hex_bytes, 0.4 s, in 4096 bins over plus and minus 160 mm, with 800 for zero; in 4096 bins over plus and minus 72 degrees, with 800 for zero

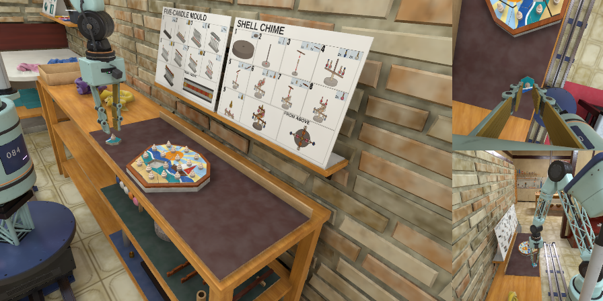R -393 442 952, 0 100 0, -67 0 -74, 28. Base. Camera 522, 3 48 88, 100 -7 0

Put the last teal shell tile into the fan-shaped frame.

8038098AD7FF80180FD7C800800800
